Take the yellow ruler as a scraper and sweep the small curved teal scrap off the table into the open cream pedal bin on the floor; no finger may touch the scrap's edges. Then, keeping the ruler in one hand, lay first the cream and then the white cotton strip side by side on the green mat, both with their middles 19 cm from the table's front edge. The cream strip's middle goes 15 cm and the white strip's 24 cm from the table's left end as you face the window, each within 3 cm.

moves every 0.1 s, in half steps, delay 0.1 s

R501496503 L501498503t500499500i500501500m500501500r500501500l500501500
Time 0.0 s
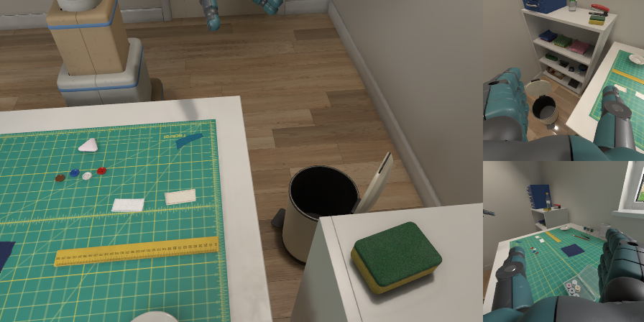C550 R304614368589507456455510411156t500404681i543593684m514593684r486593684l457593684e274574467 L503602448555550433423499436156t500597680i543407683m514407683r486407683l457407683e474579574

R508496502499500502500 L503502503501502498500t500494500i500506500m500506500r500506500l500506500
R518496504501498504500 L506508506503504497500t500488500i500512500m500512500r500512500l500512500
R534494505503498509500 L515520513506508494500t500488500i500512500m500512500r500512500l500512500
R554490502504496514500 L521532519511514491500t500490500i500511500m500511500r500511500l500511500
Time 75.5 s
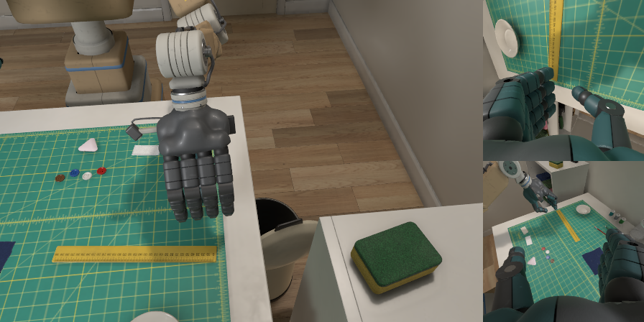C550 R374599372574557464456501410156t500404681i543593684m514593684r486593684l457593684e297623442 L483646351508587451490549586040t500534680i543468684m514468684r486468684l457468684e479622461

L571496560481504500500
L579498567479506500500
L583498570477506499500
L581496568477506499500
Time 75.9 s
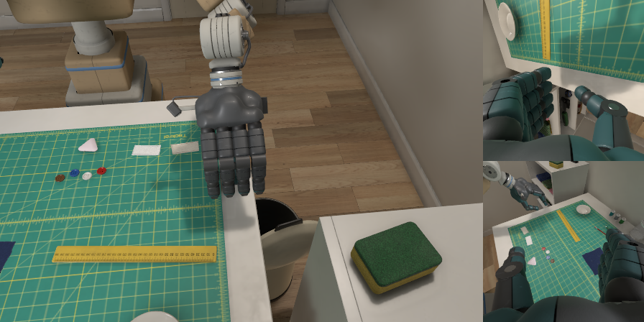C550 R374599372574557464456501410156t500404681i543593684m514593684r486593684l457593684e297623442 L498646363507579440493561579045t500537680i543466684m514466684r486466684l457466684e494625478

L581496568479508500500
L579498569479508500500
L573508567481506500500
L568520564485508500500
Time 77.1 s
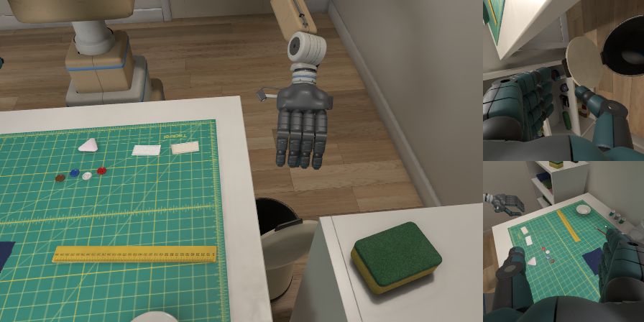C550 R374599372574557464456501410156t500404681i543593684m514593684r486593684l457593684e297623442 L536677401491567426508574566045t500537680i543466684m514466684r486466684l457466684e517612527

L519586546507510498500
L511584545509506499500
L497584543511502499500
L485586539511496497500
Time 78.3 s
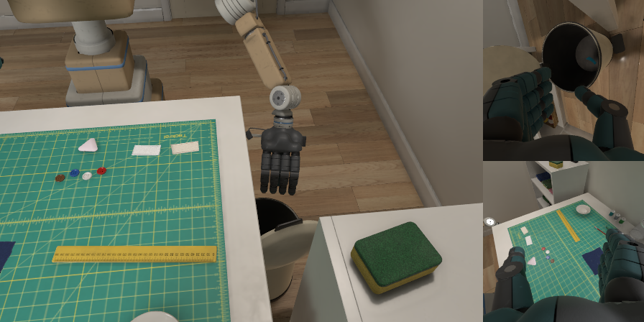C550 R374599372574557464456501410156t500404681i543593684m514593684r486593684l457593684e297623442 L527738427494583445507556583045t500537680i543466684m514466684r486466684l457466684e495637525

L473576533513494498500
L476566528511494497500
L485544520507496498500
L489526513505498497500
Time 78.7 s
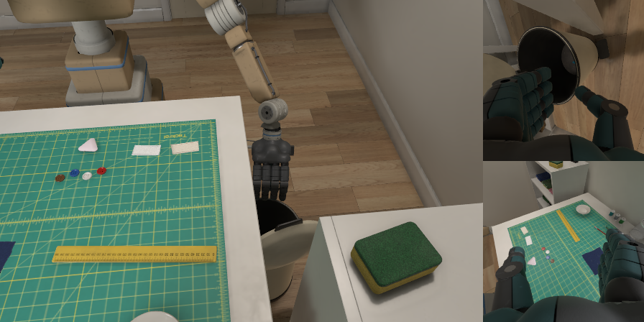C550 R374599372574557464456501410156t500404681i543593684m514593684r486593684l457593684e297623442 L521756434498588452504548587045t500537680i543466684m514466684r486466684l457466684e486643518

L496508507
hold
hold
hold
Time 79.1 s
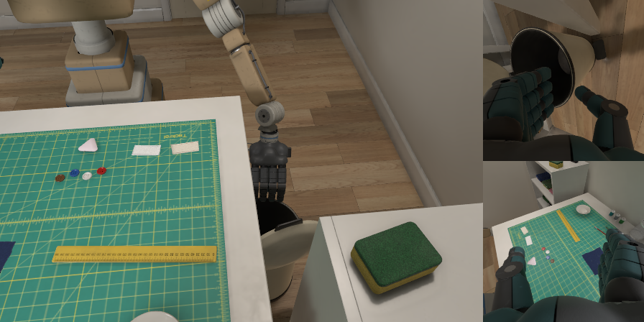C550 R374599372574557464456501410156t500404681i543593684m514593684r486593684l457593684e297623442 L521758435499588453504547588045t500537680i543466684m514466684r486466684l457466684e486644517

hold
L500494500
hold
L500496500
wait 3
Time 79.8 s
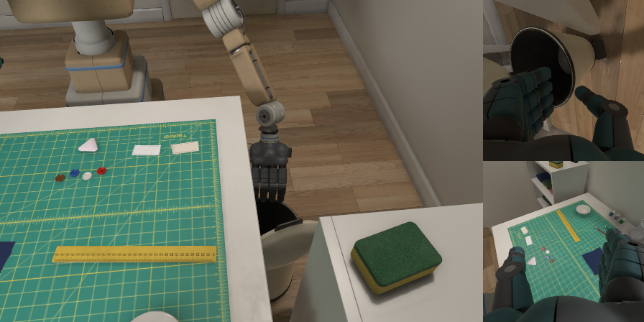C550 R374599372574557464456501410156t500404681i543593684m514593684r486593684l457593684e297623442 L521758435499588453504547588045t500537680i543466684m514466684r486466684l457466684e486644516

Re504500493 L497494501e503506499
R497494503e504502489 L497492501e504510508
Re502504486 Le507514513
Re502506482 Le508520515
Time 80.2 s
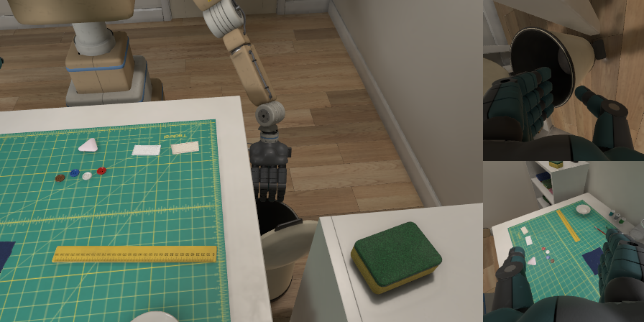C550 R374599372574557464456501410156t500404681i543593684m514593684r486593684l457593684e297623442 L521758435499588453504547588045t500537680i543466684m514466684r486466684l457466684e486645518

Re500510479 Le510524520
Re500510475 Le514528523
Re498510472 Le516528524
Re500510473 Le516528522
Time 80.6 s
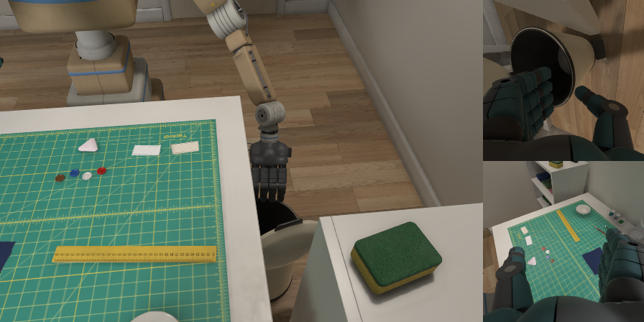C550 R374599372574557464456501410156t500404681i543593684m514593684r486593684l457593684e295626436 L521758435499588453504547588045t500537680i543466684m514466684r486466684l457466684e489651526

Re500510475 Le517526520
R497496501e502510475 Le516524516
R497498501e501510477 Le513522511
R497498501e502508482 L497498501500500500500e510518507
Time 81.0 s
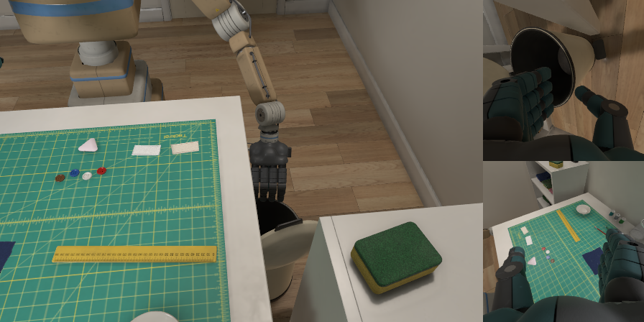C550 R374599372574557464456501410156t500404681i543593684m514593684r486593684l457593684e294628432 L521758435499588453504547588045t500537680i543466684m514466684r486466684l457466684e492656531

Re504508487 L497498501e508514502
R499498504 Le505508497
hold
hold
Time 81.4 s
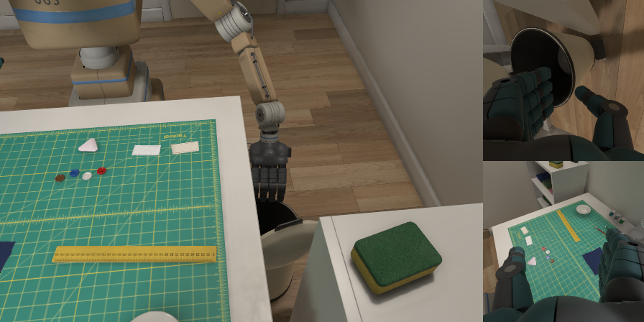C550 R374599372574557464456501410156t500404681i543593684m514593684r486593684l457593684e294629430 L521758435499588453504547588045t500537680i543466684m514466684r486466684l457466684e494658533

hold
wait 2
L492502499
L485510495499500502500
L483524495
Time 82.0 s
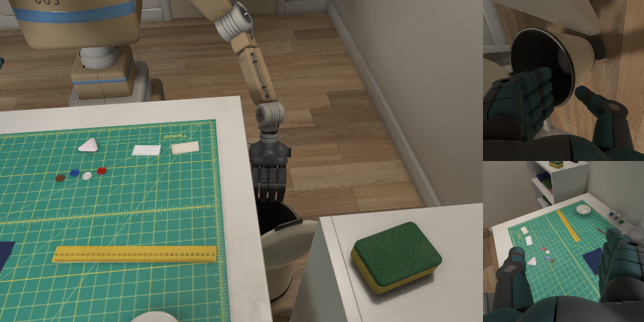C550 R374599372574557464456501410156t500404681i543593684m514593684r486593684l457593684e294629430 L520759435498588453504547588045t500537680i543466684m514466684r486466684l457466684e492659532

L485538493
L489548494
L497552497
L498552499
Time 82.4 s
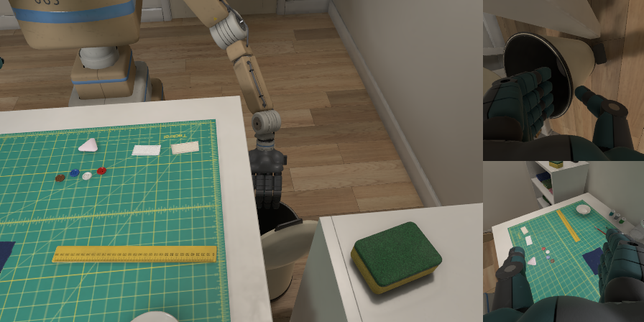C550 R374599372574557464456501410156t500404681i543593684m514593684r486593684l457593684e294629430 L517769433497588453503547588045t500537680i543466684m514466684r486466684l457466684e488663525

L498548499
L500534500
L500518500
L499506502
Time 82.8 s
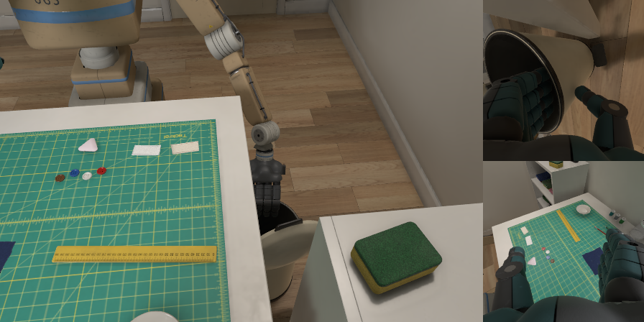C550 R374599372574557464456501410156t500404681i543593684m514593684r486593684l457593684e294629430 L517778433498588453503547588045t500537680i543466684m514466684r486466684l457466684e485665517

hold
hold
hold
Lt500495500i500505500m500505500r500505500l500505500
hold
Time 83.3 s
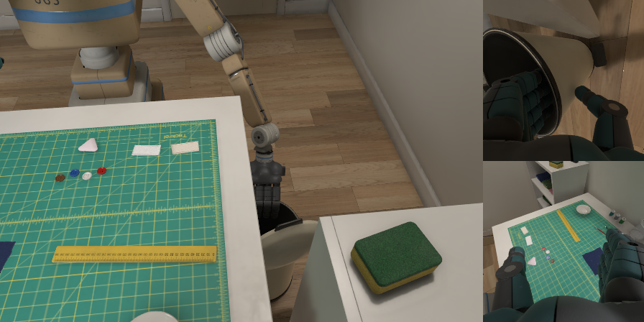C550 R374599372574557464456501410156t500404681i543593684m514593684r486593684l457593684e294629430 L517779433498588453503547588045t500537680i543466684m514466684r486466684l457466684e485665516

Lt500495500i500505500m500505500r500505500l500505500
Lt500495500i500505500m500505500r500505500l500505500
Lt500495500i500505500m500505500r500505500l500505500
Lt500495500i500505500m500505500r500505500l500505500
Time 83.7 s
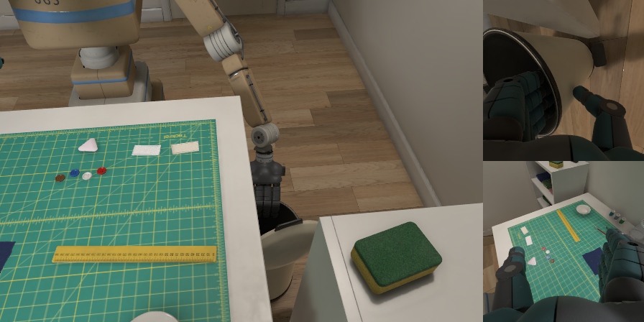C550 R374599372574557464456501410156t500404681i543593684m514593684r486593684l457593684e294629430 L517779433498588453503547588035t500533680i543472684m514472684r486472684l457472684e485665516

Lt500495500i500505500m500505500r500505500l500505500
Lt500501500i500505500m500505500r500505500l500505500
Lt500501500i500505500m500505500r500505500l500505500
Li500505500m500505500r500505500l500505500
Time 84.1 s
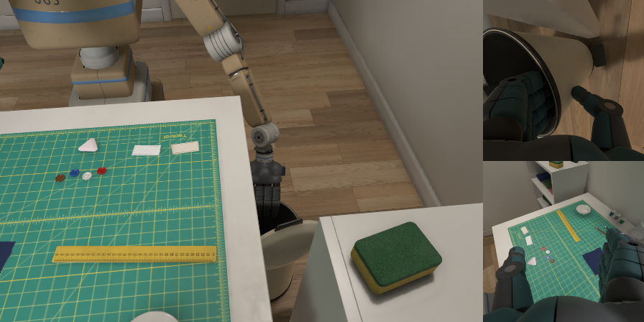C550 R374599372574557464456501410156t500404681i543593684m514593684r486593684l457593684e294629430 L517779433498588453503547588026t500529681i543478684m514478684r486478684l457478684e485665516

Li500505500m500505500r500505500l500505500
Li500505500m500505500r500505500l500505500
Li500505500m500505500r500505500l500505500
Li500505500m500505500r500505500l500505500
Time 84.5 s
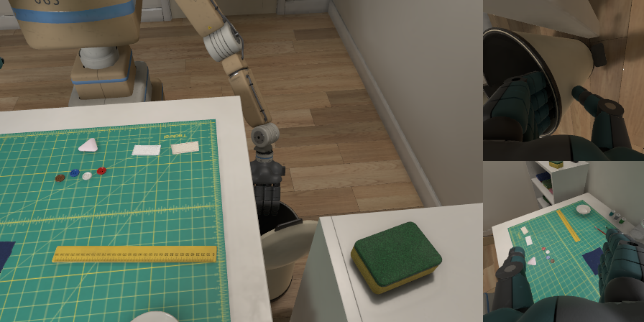C550 R374599372574557464456501410156t500404681i543593684m514593684r486593684l457593684e294629430 L517779433498588453503547588020t500531681i543484684m514484684r486484684l457484684e485665516

Li500505500m500505500r500505500l500505500
Li500499500m500505500r500505500l500505500
Lt500498500i500501500m500501500r500501500l500501500
Lt500490497i500503498m500503498r500503498l500503498
Lt500482494i500506497m500506497r500506497l500506497
Lt500477491i500509496m500509496r500509496l500509496
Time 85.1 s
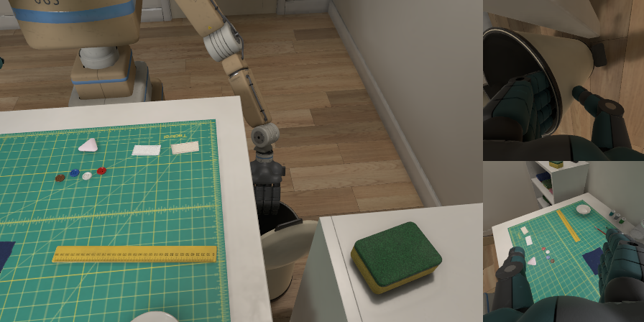C550 R374599372574557464456501410156t500404681i543593684m514593684r486593684l457593684e294629430 L518779433498588453503547588015t500530680i543488684m514488684r486488684l457488684e485665516

hold
L498490499i500509496
L498484499t500481493
L500478500499504497500
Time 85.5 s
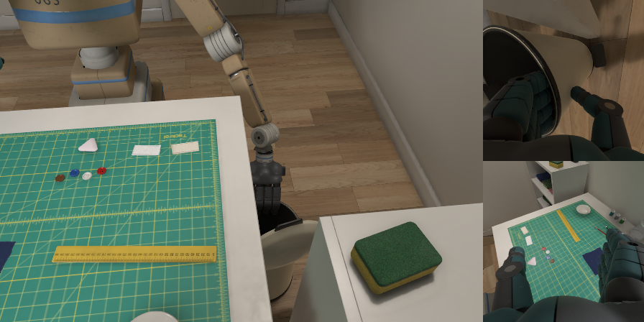C550 R374599372574557464456501410156t500404681i543593684m514593684r486593684l457593684e294629430 L518780433498589454501547589011t500527679i543489683m514489683r486489683l457489683e485665516

L505470504498502499500
R495496503 L512464508498500499500
L525464514496496499500
L538468520496490499500
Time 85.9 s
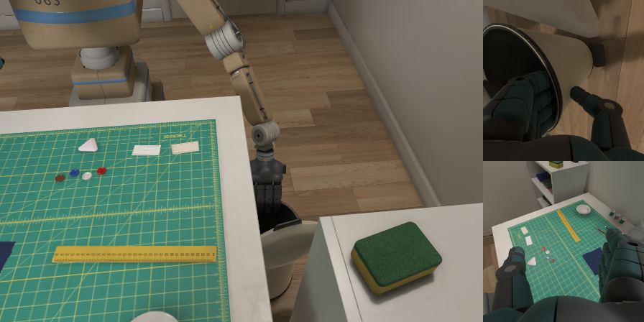C550 R374599372574557464456501410156t500404681i543593684m514593684r486593684l457593684e293629430 L519777434499589454500546589010t500526679i543490683m514490683r486490683l457490683e486665519

L550462528497484497500
L559466533497480497500
L562478536497476497500
L560484536497472497500
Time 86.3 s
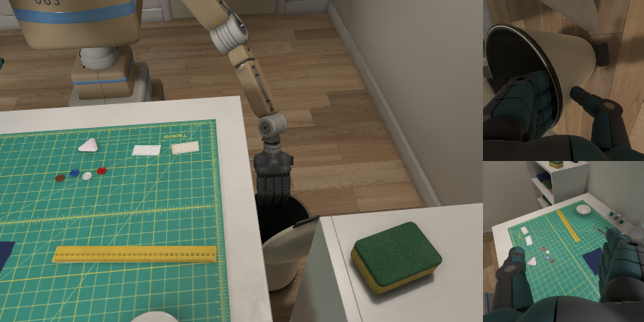C550 R374599372574557464456501410156t500404681i543593684m514593684r486593684l457593684e293629430 L529774441502589454491546589011t500526679i543489683m514489683r486489683l457489683e491661525

L559484538497470495500
L561484540497468495500
L560484542497466495500
L556486543498466493500
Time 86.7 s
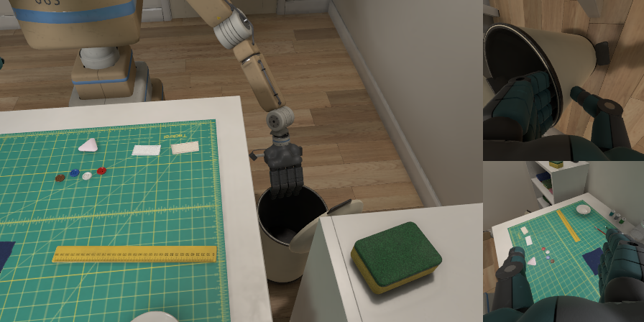C550 R374599372574557464456501410156t500404681i543593684m514593684r486593684l457593684e293629430 L540774449510589456475545586011t500526679i543489683m514489683r486489683l457489683e493659528

L552484542498464493500
L548484540497464495500
L545486537497466495500
L538490537498466493500
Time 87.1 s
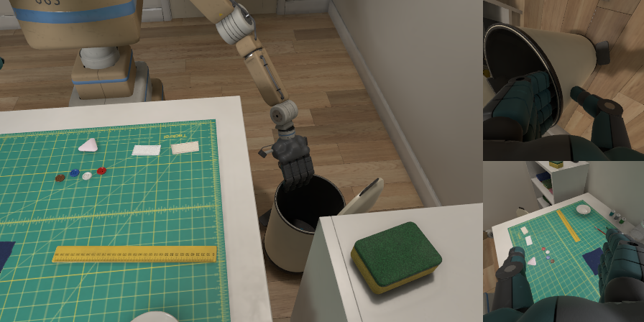C550 R374599372574557464456501410156t500404681i543593684m514593684r486593684l457593684e293629430 L549773458519589459458545578011t500526679i543489683m514489683r486489683l457489683e494658531

L533492534500470494500
L529496528499474496500
L523500520497480495500
L515502511497486495500
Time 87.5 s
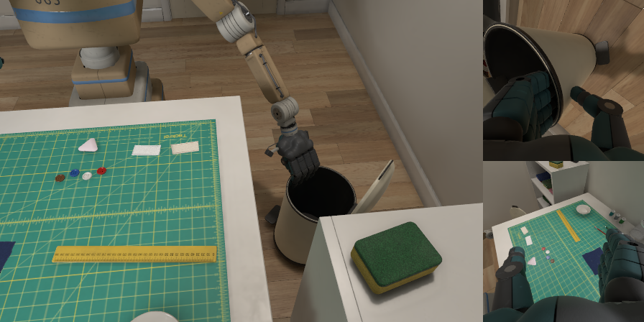C550 R374599372574557464456501410156t500404681i543593684m514593684r486593684l457593684e293629430 L554774463526589463447545572011t500526679i543489683m514489683r486489683l457489683e494657532

L512504508499490496500
L507500504
L504494499499494497500
hold
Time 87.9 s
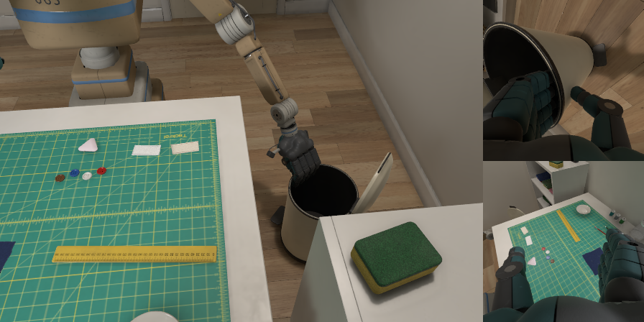C550 R374599372574557464456501410156t500404681i543593684m514593684r486593684l457593684e293629430 L555776465528589464444546569010t500526679i543490683m514490683r486490683l457490683e493658531

hold
hold
L497486503500500500500
hold
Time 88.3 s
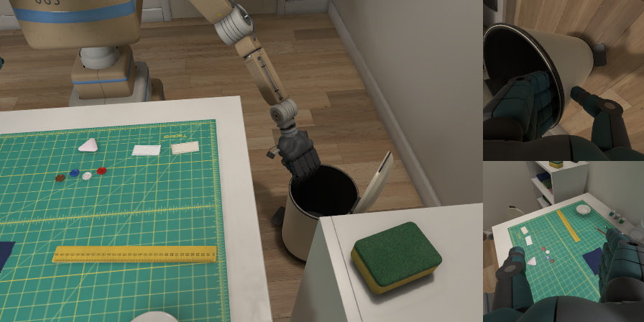C550 R374599372574557464456501410156t500404681i543593684m514593684r486593684l457593684e293629430 L555776465529589464444546569010t500526679i543490683m514490683r486490683l457490683e493658531

hold
hold
hold
hold
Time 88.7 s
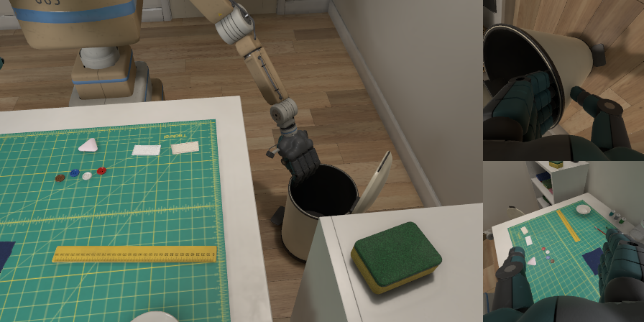C550 R374599372574557464456501410156t500404681i543593684m514593684r486593684l457593684e293629430 L554776466528589465444545569010t500526679i543490683m514490683r486490683l457490683e493658531

L500488500
L501498498t500483494i500507497
Lt500492498i500503499m500503499r500503499l500503499
Lt500501500i500499500m500499500r500499500l500499500
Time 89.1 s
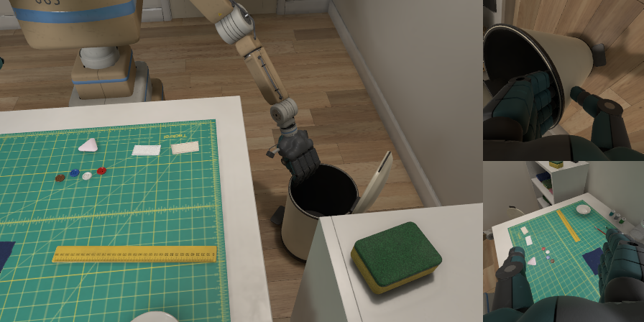C550 R374599372574557464456501410156t500404681i543593684m514593684r486593684l457593684e293629430 L554776466528589465444545569010t500526679i543490683m514490683r486490683l457490683e493659530

Lt500501500
Lt500501500i500498500m500498500r500498500l500498500
L500496500t500501500i500497500m500497500r500497500l500497500
Lt500502500i500496500m500496500r500496500l500495500
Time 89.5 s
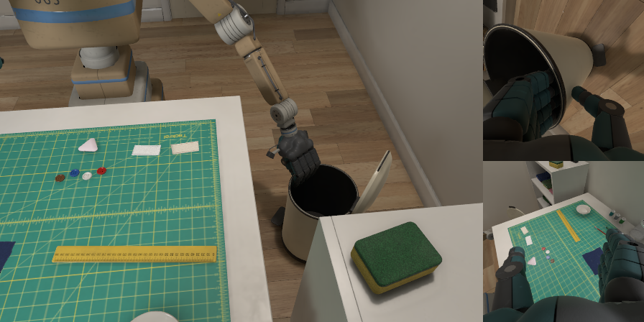C550 R374599372574557464456501410156t500404681i543593684m514593684r486593684l457593684e294629430 L555776465528589464444546569015t500530679i543489683m514489683r486489683l457489683e493658530

Lt500510500i500486500m500486500r500486500l500486500
Lt500512500i500485500m500485500r500485500l500485500
Lt500512500i500486500m500486500r500486500l500486500
Lt500506500
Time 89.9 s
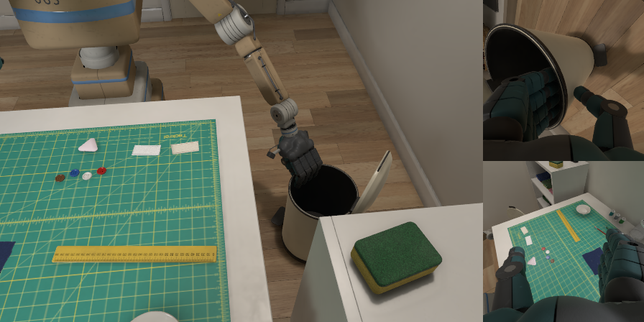C550 R374599372574557464456501410156t500404681i543593684m514593684r486593684l457593684e294629430 L555776465529589464444546569033t500537680i543477683m514477683r486477683l457477683e494658530

L499492504500498500500t500500501
L501484503498496499500t500496500
L501464504t500494500
L495446509t500494500
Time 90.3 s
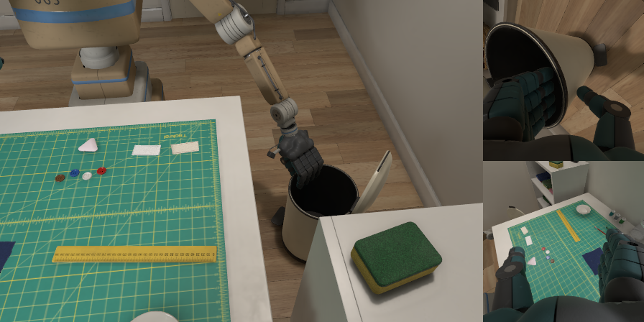C550 R374599372574557464456501410156t500404681i543593684m514593684r486593684l457593684e294629430 L555774465529589464443547567044t500540680i543470683m514470683r486470683l457470683e494657534

L489426513t500494500
L484416516
L484410518
L484408518500500500500
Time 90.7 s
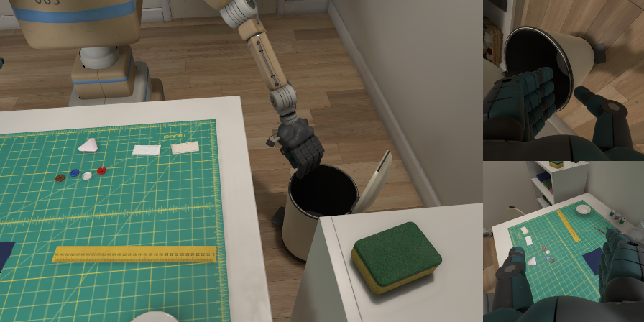C550 R374599372574557464456501410156t500404681i543593684m514593684r486593684l457593684e294629430 L554761467530588464443547567039t500535680i543470683m514470683r486470683l457470683e498650546

L487424515
L491448508
L494472505
hold
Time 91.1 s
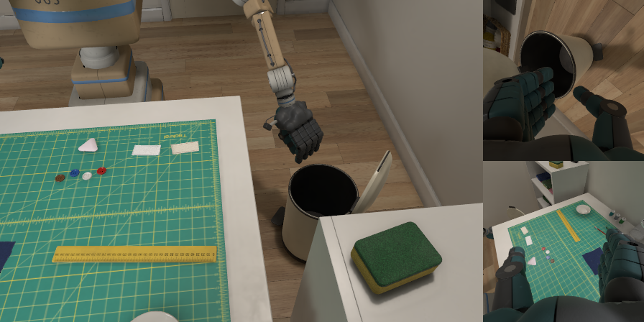C550 R374599372574557464456501410156t500404681i543593684m514593684r486593684l457593684e294629430 L551744470530588464443547567038t500534680i543470683m514470683r486470683l457470683e504637557

L497494501
hold
hold
hold
